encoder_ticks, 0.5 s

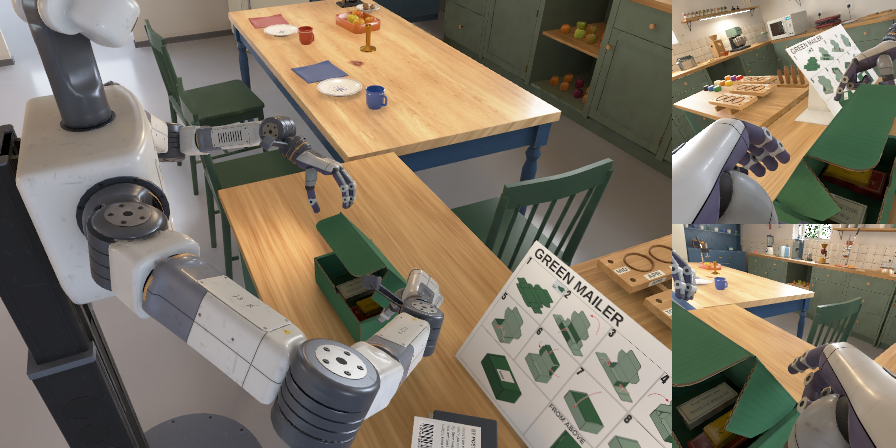R joints 79 63 -111 100 -9 17 116, 519 -170 930, -8 61 -79, 83 48 29, 72, tips 15 -12 123, 16 106 123, 6 44 75, -10 40 66, -21 39 59. L joints 22 48 -29 116 77 -48 2, 490 118 976, -2 -52 -86, -77 55 -32, 60, tips 15 -9 124, 21 -84 126, 4 -85 125, -12 -85 122, -27 -87 109. Torso joints 744. Base. Camera 123 -854 1700, 29 74 -60, 93 -38 -2
2943,2763,787,3191,1942,2243,3372,72,15,-12,123,16,106,123,6,44,75,-10,40,66,-21,39,59,2293,2599,1716,3365,2928,1505,2071,60,15,-9,124,21,-84,126,4,-85,125,-12,-85,122,-27,-87,109,744,0,0,2048

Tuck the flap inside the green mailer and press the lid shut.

2948,2742,720,3252,2064,2011,3536,72,15,-12,123,16,106,123,6,43,75,-10,40,67,-21,39,59,2554,2427,1537,3470,2533,1038,2548,60,15,-9,124,21,-85,126,4,-85,125,-12,-85,122,-27,-87,109,744,0,0,2048
